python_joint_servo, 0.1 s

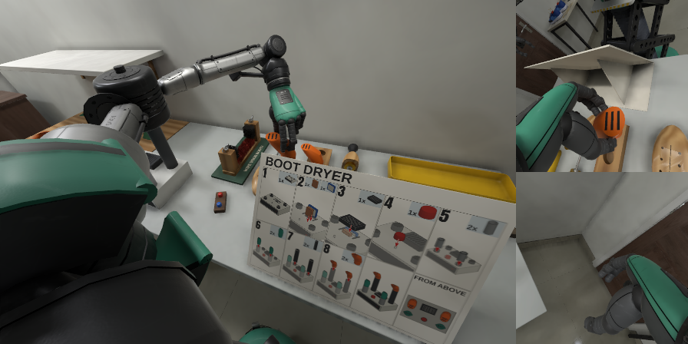R joints 90 93 -76 128 -120 82 -109, 438 -397 234, -1 1 -100, 82 -57 -1, 68, tips 15 5 124, 23 88 126, 6 88 125, -10 40 66, -21 39 60. L joints 102 66 -94 76 127 -101 -104, 461 364 214, 0 0 -100, 47 88 0, 42, tips 15 -17 124, 23 -73 125, 5 -74 126, -10 -41 57, -22 -41 52. Torso joints 238. Base. Head 46 38. Camera 117 62 535, 46 57 -68, 71 -69 -9
right.servo_j([1.568, 1.629, -1.327, 2.239, -2.096, 1.434, -1.898])
right.gripper.move(0.068)
right.move_thumb(0.015, 0.005, 0.124)
right.move_index(0.023, 0.088, 0.126)
right.move_middle(0.006, 0.088, 0.125)
right.move_ring(-0.010, 0.040, 0.066)
right.move_little(-0.021, 0.039, 0.060)
left.servo_j([1.787, 1.150, -1.649, 1.324, 2.224, -1.760, -1.822])
left.gripper.move(0.042)
left.move_thumb(0.015, -0.017, 0.124)
left.move_index(0.023, -0.073, 0.125)
left.move_middle(0.005, -0.074, 0.126)
left.move_ring(-0.010, -0.041, 0.057)
left.move_little(-0.022, -0.041, 0.052)
torso.move(0.238)
base.move(0.000, 0.000, 0.000)
head.move(0.803, 0.665)

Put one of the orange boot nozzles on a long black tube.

right.move_index(0.023, 0.089, 0.126)
left.servo_j([1.819, 1.307, -1.614, 1.386, 2.219, -1.777, -1.718])
left.gripper.move(0.027)
left.move_thumb(0.017, -0.046, 0.117)
left.move_index(0.022, -0.057, 0.122)
left.move_middle(0.005, -0.058, 0.120)
left.move_little(-0.021, -0.042, 0.051)
head.move(0.802, 0.664)
